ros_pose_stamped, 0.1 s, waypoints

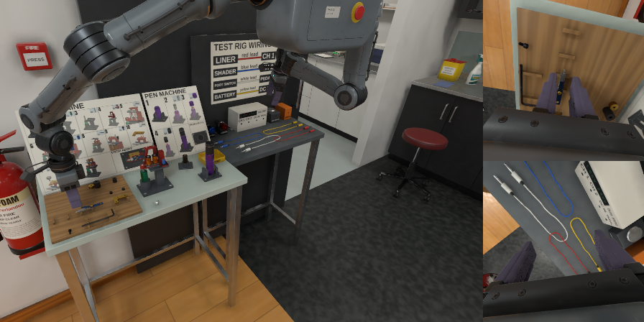R 390 -218 1098, 19 8 -98, 91 -40 14, 94. L 239 675 944, 0 0 -100, 100 2 0, 23. Base. Camera -601 650 1523, 70 -50 -51, -56 -83 5
right_pose: {position: {x: 0.3905, y: -0.2179, z: 1.0982}, orientation: {x: 0.831, y: 0.548, z: 0.099, w: 0.019}}
right_gripper: {position: 0.0940}
left_pose: {position: {x: 0.2388, y: 0.6745, z: 0.9441}, orientation: {x: -0.701, y: -0.714, z: 0.002, w: 0.000}}
left_gripper: {position: 0.0230}
base: {forward: 0.0000, left: 0.0000, turn_left: 0.000}

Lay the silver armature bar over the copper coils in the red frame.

right_pose: {position: {x: 0.3903, y: -0.2178, z: 1.0978}, orientation: {x: 0.831, y: 0.548, z: 0.100, w: 0.019}}
left_pose: {position: {x: 0.2388, y: 0.6743, z: 0.9419}, orientation: {x: -0.704, y: -0.710, z: 0.001, w: 0.001}}
left_gripper: {position: 0.0237}
